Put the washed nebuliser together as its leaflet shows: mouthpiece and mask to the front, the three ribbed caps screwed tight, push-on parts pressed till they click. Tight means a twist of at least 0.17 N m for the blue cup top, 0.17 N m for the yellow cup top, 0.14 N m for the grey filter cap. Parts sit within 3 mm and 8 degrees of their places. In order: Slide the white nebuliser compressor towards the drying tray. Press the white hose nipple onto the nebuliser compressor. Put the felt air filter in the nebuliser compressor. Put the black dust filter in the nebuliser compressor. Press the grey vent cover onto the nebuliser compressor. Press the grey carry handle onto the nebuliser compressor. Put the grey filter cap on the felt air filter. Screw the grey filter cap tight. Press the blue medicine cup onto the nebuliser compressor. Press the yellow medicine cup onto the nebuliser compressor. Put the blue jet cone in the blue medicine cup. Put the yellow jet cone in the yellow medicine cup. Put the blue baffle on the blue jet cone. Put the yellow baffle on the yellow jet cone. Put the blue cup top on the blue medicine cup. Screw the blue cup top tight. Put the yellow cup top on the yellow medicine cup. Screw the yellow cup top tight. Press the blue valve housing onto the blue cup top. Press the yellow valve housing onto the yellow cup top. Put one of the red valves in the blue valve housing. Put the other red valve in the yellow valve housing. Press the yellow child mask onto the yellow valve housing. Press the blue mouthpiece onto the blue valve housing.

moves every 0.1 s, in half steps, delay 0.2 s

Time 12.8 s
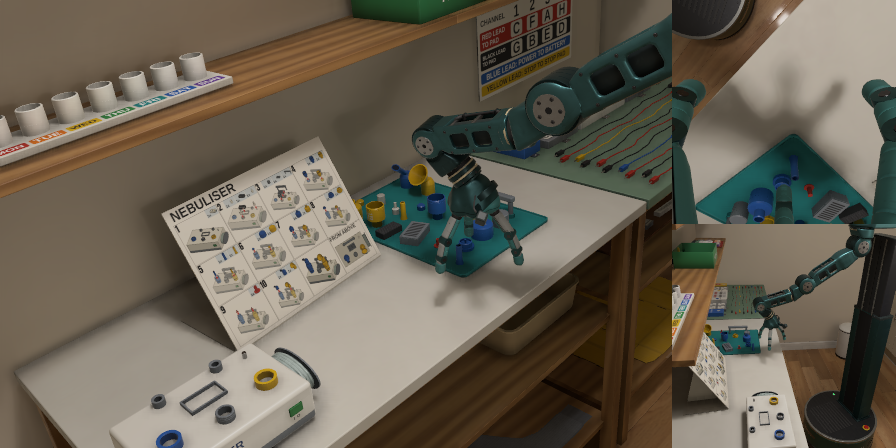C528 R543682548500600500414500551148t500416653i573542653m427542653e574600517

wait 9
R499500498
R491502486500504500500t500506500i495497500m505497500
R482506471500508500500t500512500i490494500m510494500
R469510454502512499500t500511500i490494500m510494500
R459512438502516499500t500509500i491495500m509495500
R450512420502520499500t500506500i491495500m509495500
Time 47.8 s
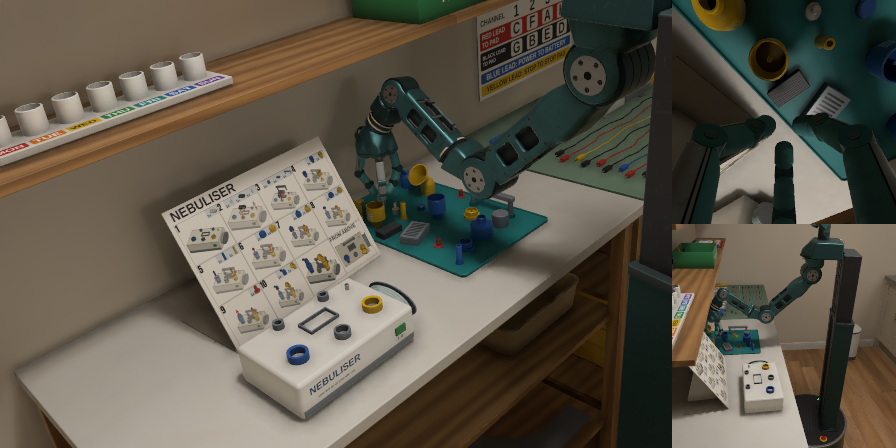C528 R503679623501600496587497450019t500482653i516509652m484509653e555647570

R518532580505522501500
R514536562505518501500
R507536538505510501500
R504530518504506500500
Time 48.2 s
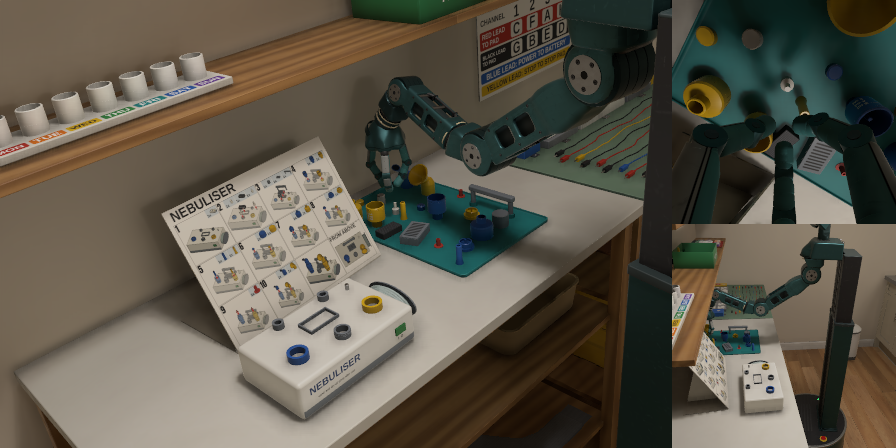C528 R508684641500600498578498437019t500482653i516509652m484509653e556641577

R500516504
hold
hold
hold
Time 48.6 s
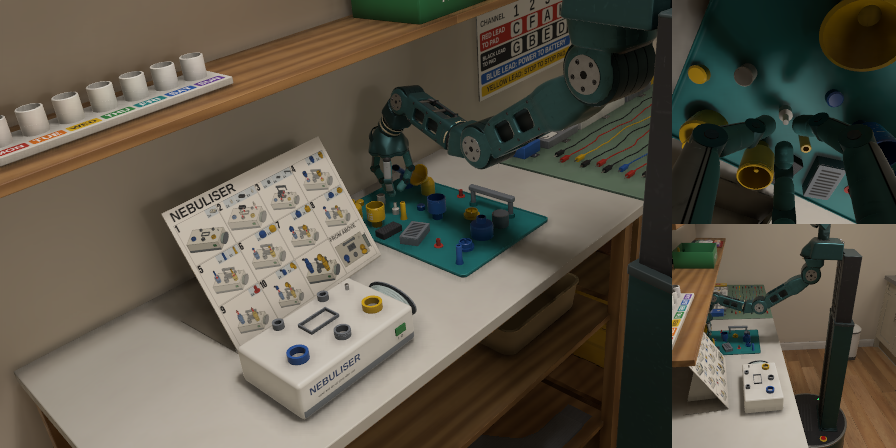C528 R509690646500600500574500433019t500482653i516509652m484509653e556639578

R501508497
R500516493
R501520490
R500518493
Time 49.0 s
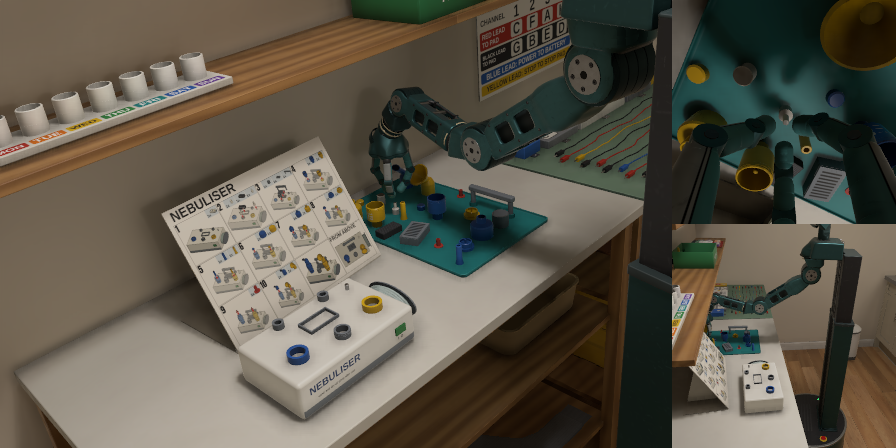C528 R509691646500600500574500433019t500482653i516509652m484509653e557640578

R501520495
R501522497
R500522500
R501518502t500503500i498499500m503498500
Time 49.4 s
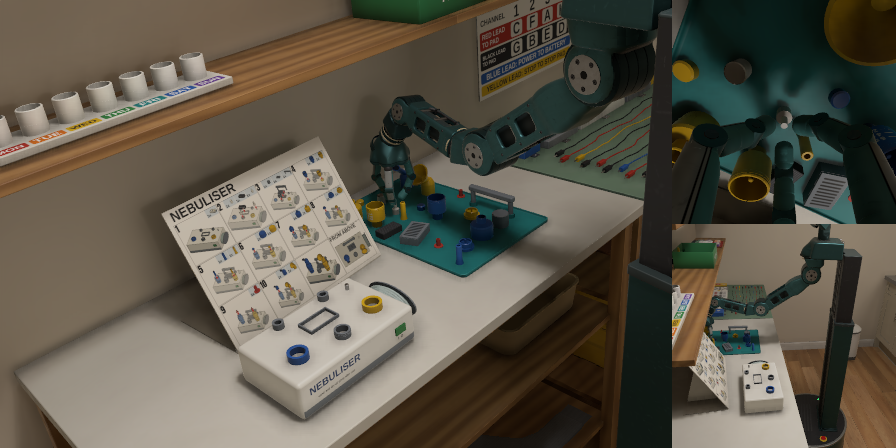C528 R509696644500600500574500433019t500482653i516509652m484509653e557642576

R500514500t500505500i496498500m505497500
R500512500t500505500
Rt500505500i496498500m505497500
Rt500505500i496498500m505497500
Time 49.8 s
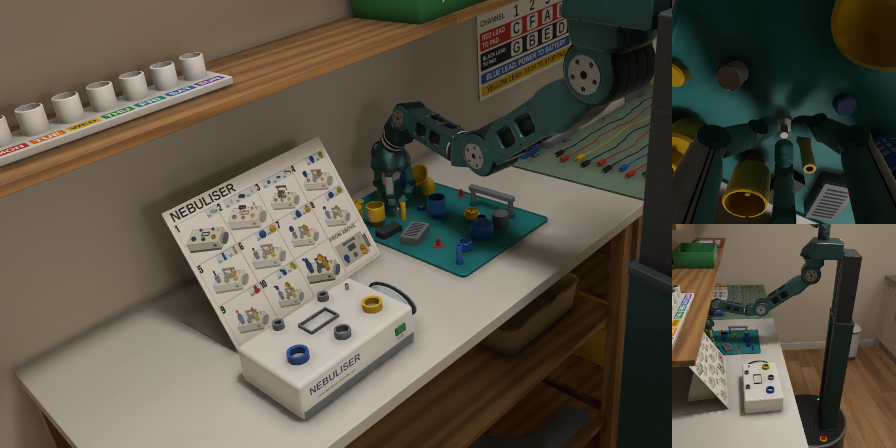C528 R509699644500600500574500433012t500486653i513507652m488507653e557642576

Rt500505500i496498500m505497500
Rt500505500i495497500m505497500
Rt500503498i497498498m504498497
Rt500505496i492496495m508495494
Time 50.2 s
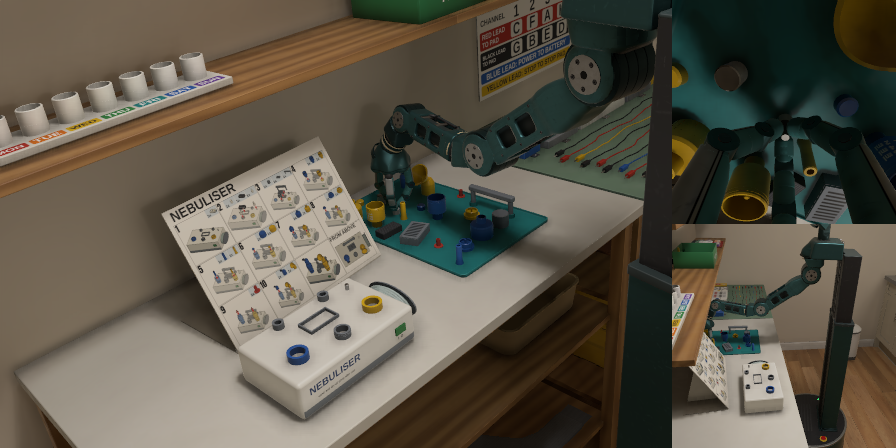C528 R509699644500600500574500433005t500490653i511506653m491505654e557642576

R500500500t500509494i488493492m512493491
R500486500t500511494i486492491m514492491
R499468498500498500500
R495450489497494499500
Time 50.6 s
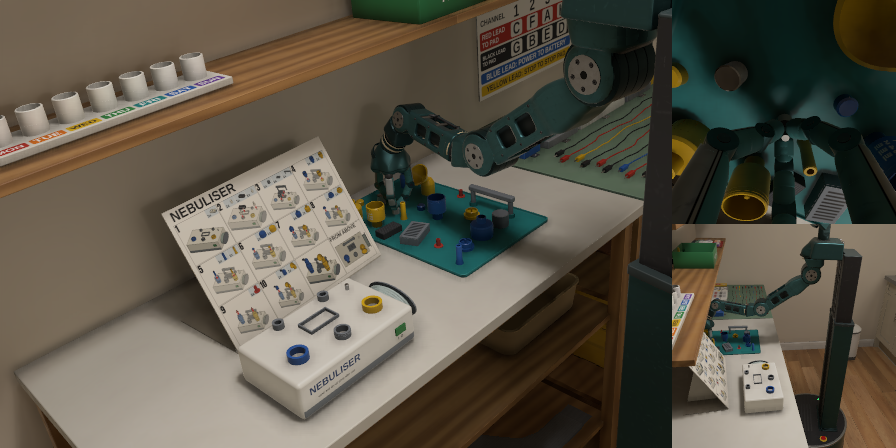C528 R509699644500600500574500433002t500491652i509505652m492504652e557642576

R491438473496490498500
R484436447498484497500
R478444425497480495500
R473456409495476496500
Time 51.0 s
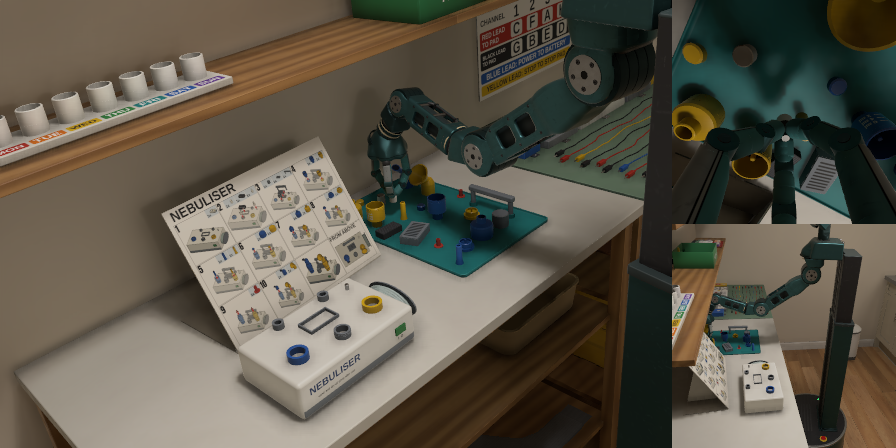C528 R508688641501600499578499437002t500491652i509505652m492504652e557642576

R471462403496474498500
R471470398497474499500
R468474398498476501500
R470478397498476501500
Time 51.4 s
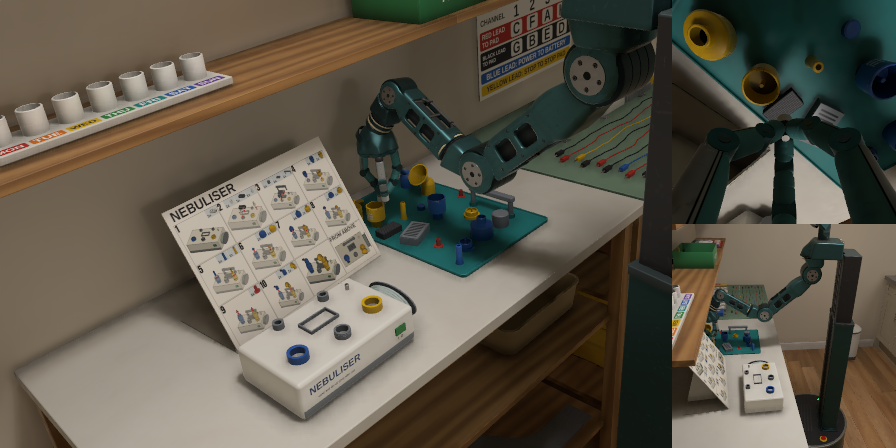C528 R502679621503600498587496452002t500491652i509505652m492504652e554648568

R470480397499476503500
R470482397499476503500
R472484396499478503500
R472486396499478503500
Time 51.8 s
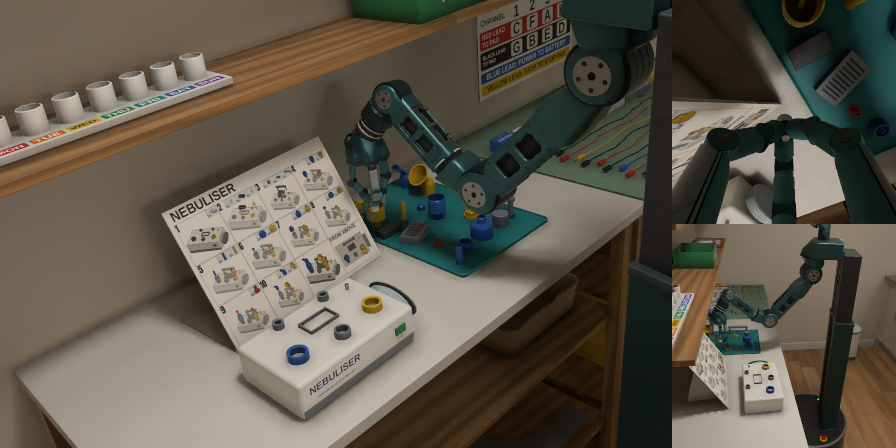C528 R496674599502600499595498468002t500491652i509505652m492504652e552653559

R473488395498476501500
R472488396498476501500
R472488396500476500500
R473488395500476500500
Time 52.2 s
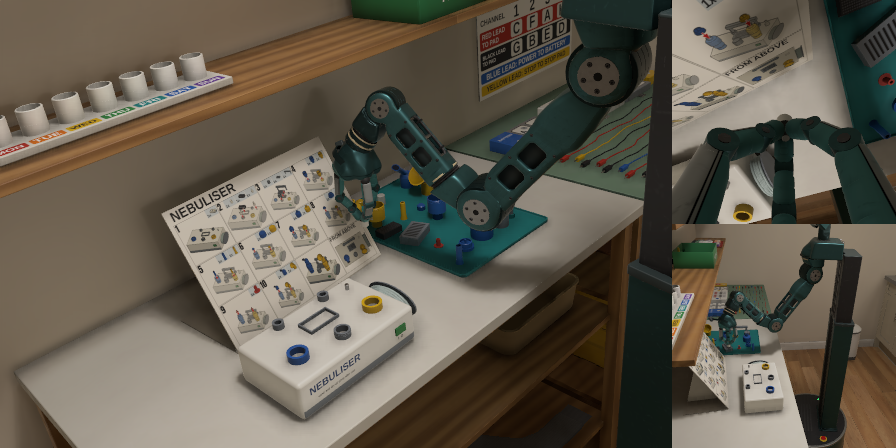C528 R490671577500600500599500484002t500491652i509505652m492504652e549657549

R473488395500476500500
R474490396498476501500
R476494402498476501500
R480502414500480500500
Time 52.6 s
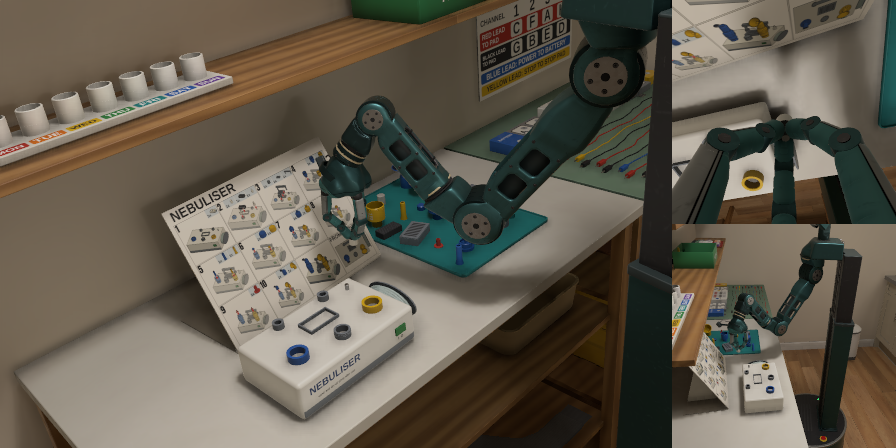C528 R484669555500600500600500502002t500491652i509505652m492504652e545658539

R485512429500484500500
R489522455497488499500
R494526478
R499518494500498500500
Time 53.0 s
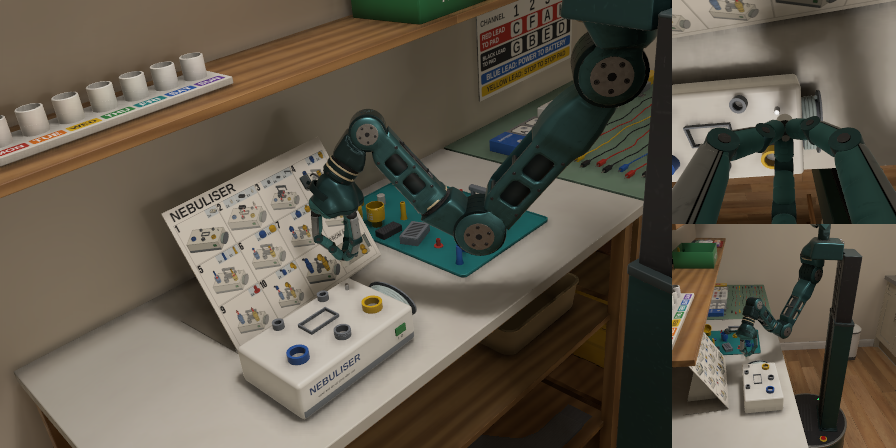C528 R480670538500600501599500516002t500491652i509505652m492504652e543658531

hold
hold
hold
R499506498501500497500
R499510498501502495500
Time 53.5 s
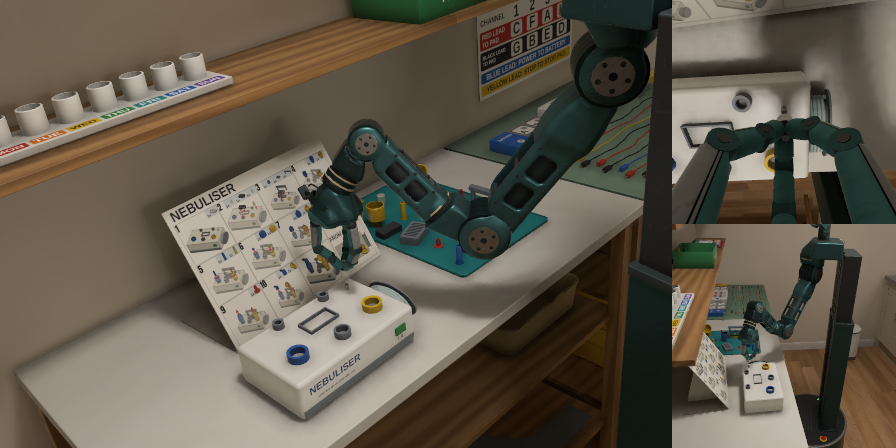C528 R480673536500600500598500518002t500491652i509505652m492504652e545660529

R499516498
R499520498499500498500
R500520500
R501518502
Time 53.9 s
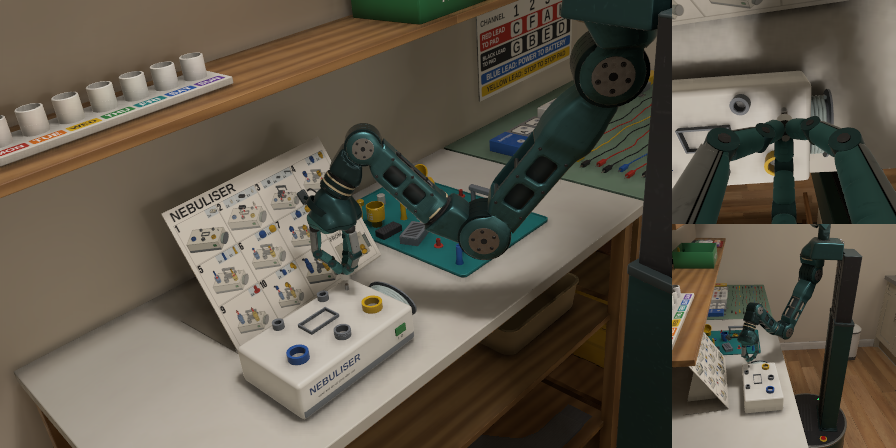C528 R479676536503600500598497517002t500491652i509505652m492504652e545660529

R501516502
R500514500
R500512500
R500512500
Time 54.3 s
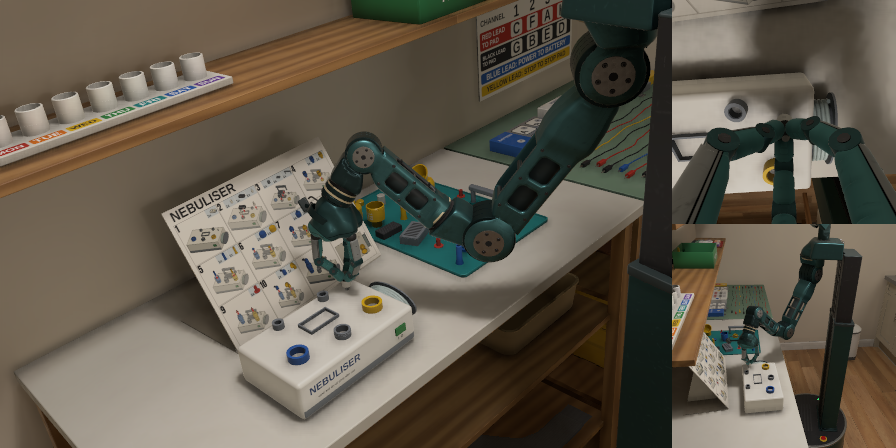C528 R479679536503600500598497517002t500491652i509505652m492504652e547661528

R500514500
R500516500
R500522500
R500528500
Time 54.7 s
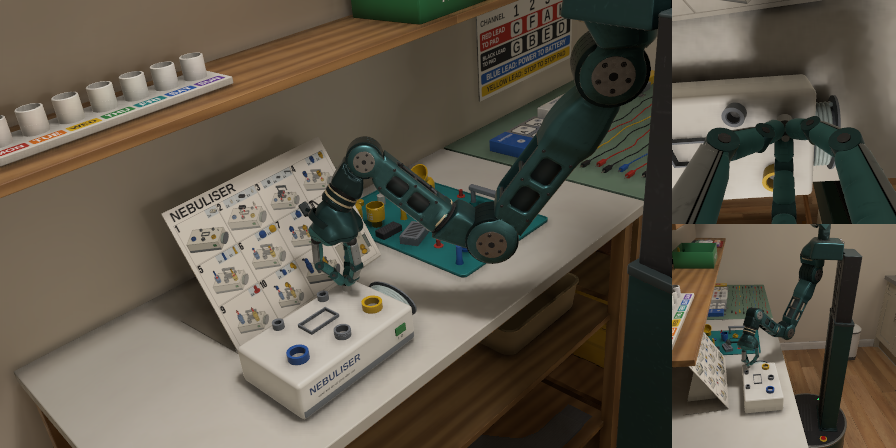C528 R479681536502600500598498517002t500491652i509505652m492504652e548662528

R500534500t500509496i488493494m512493493
R500536500t500504498i494496497m507496497
R500536500500500496500
hold
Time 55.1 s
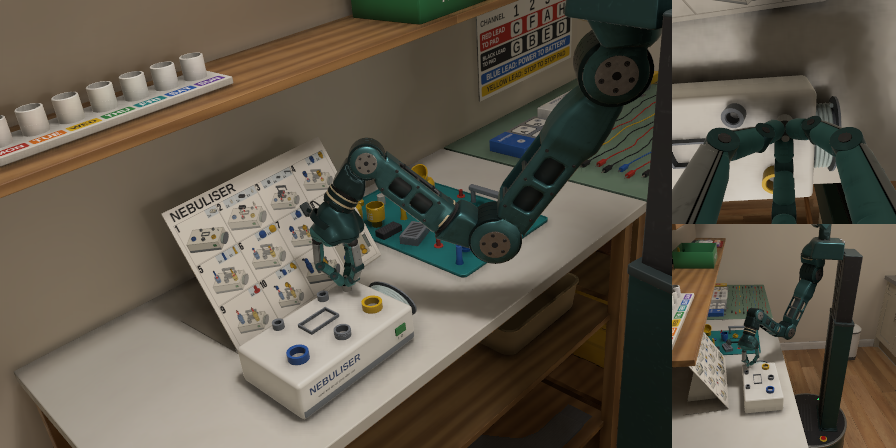C528 R479682536501600501599499517003t500491652i510506651m492504651e548662528

hold
R500518500
R500504500
R500500500t500502498i496498498m503498498
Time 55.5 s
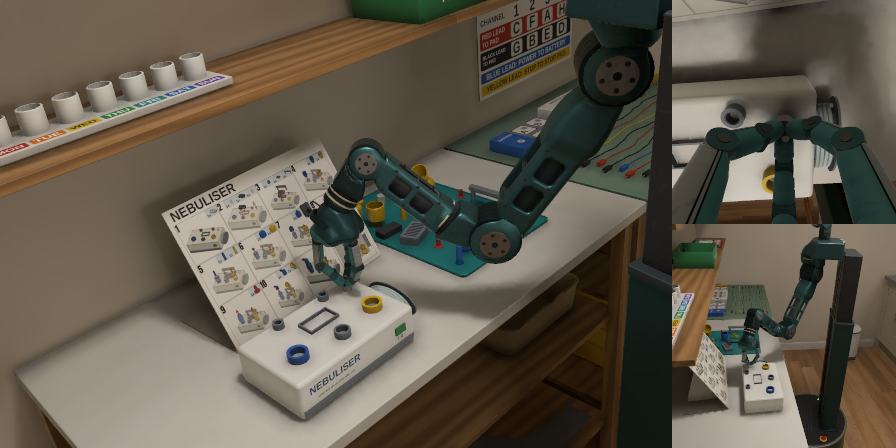C528 R480682536502600501598498517003t500491652i510506651m493504651e548662528

R500498500t500496500i501501500m497502500
Rt500493500i504502500m494504500
Rt500493501i505503501m493504501
Rm495503501
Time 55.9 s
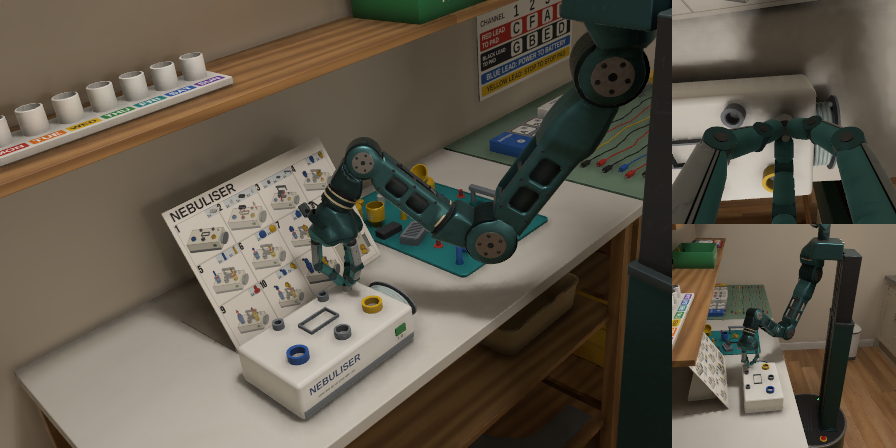C528 R479681536503600500598497517008t500487652i511507652m490506652e548662528

hold
R500498500
R500484500i499500500
R501466502
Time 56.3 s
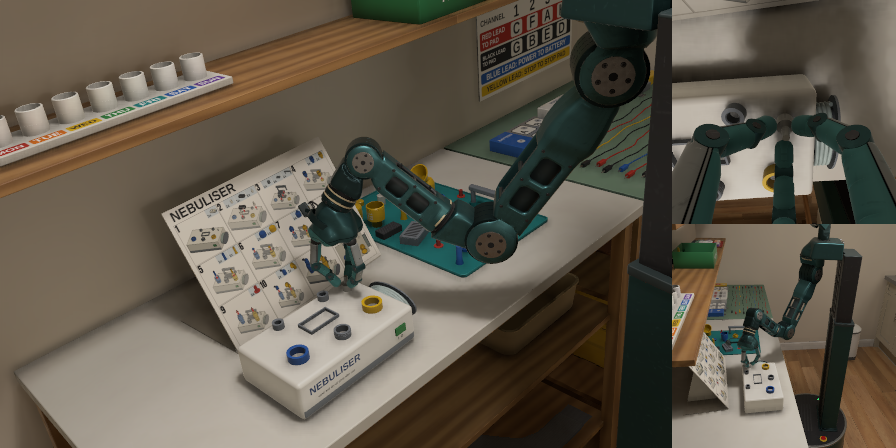C528 R479681536503600500598497517018t500483653i515509653m485509653e548661528

R504452514500504500500
R509446530500508500500
R518456560498516501500
R525472588499524503500t500498500i502501500m498501500
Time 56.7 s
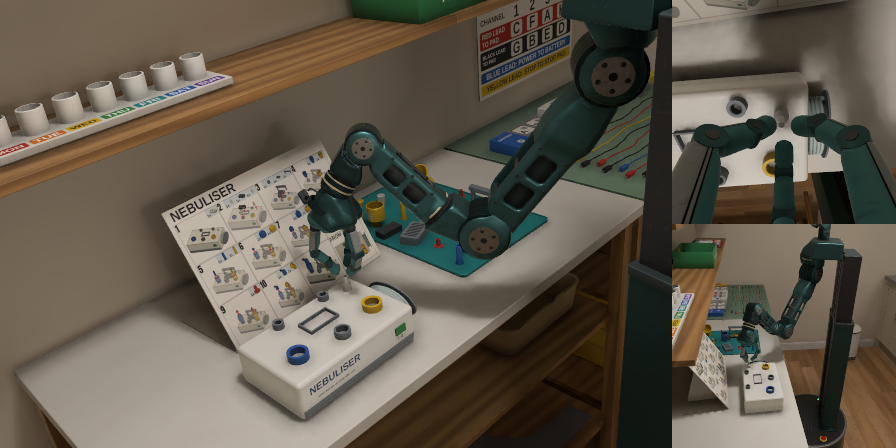C528 R480672539503600500599497514017t500483653i514508653m485509653e544659530

R532488602499530503500t500493500i507504500m494504500
R532496607498530501500t500493500
R532502607498530501500
R530504608499530503500
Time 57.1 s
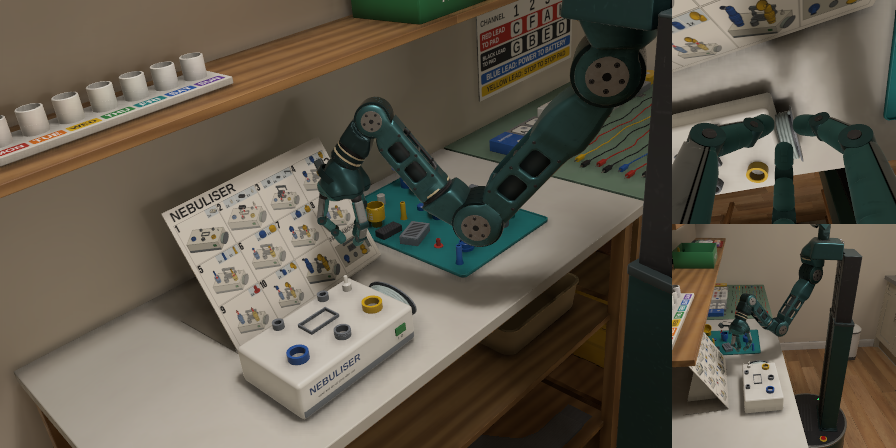C528 R485668556501600499600499497025t500479653i518510653m482510653e545658537

R529506606499530503500
R529506609501530502500
R528508607501528502500
R525510607501526502500
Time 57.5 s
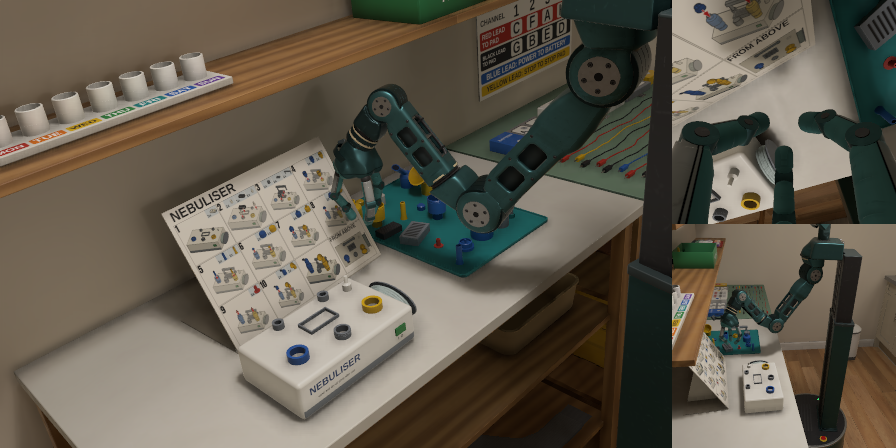C528 R492669579499600497597500476032t500476653i521512653m479512653e549657548

R522512609500526500500
R517514609500526500500
R514518608502524499500
R514520608502524499500
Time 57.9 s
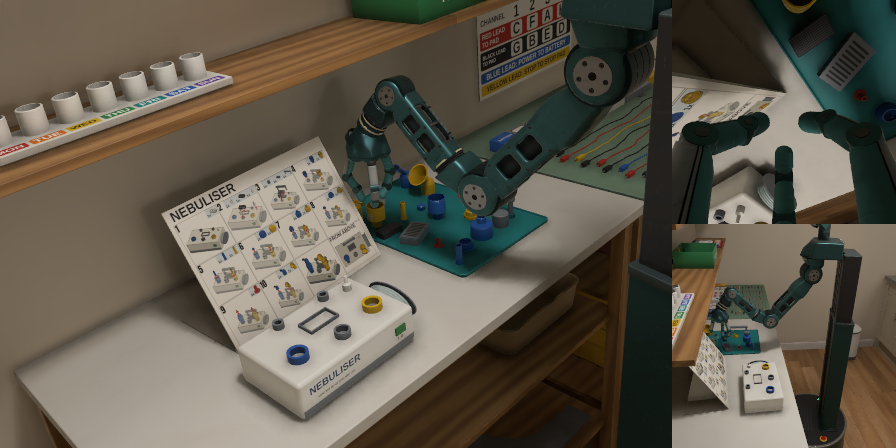C528 R497672605498600497589500455032t500476653i521512653m479512653e552652560

R512522608503522498500
R509526607504522500500
R506530606507522503500
R505532605510522505500
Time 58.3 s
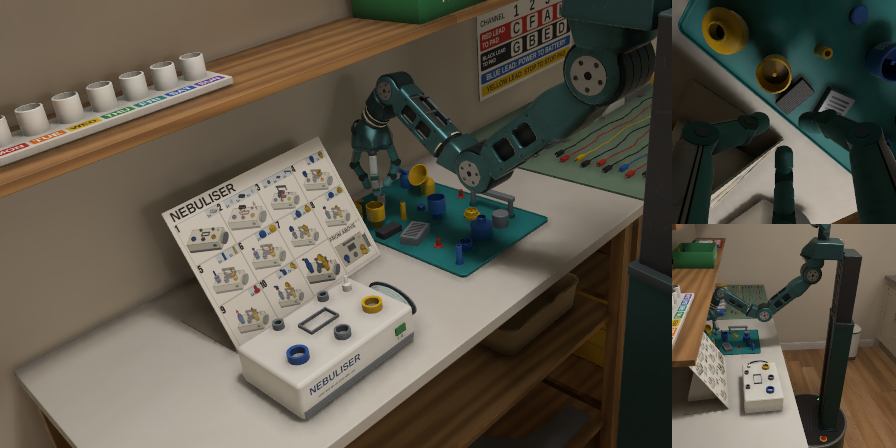C528 R500677628499600498580499441032t500476653i521512653m479512653e552645571

R503536601513520511500
R502540595517520513500
R501542579517518513500
R502542562514514512500
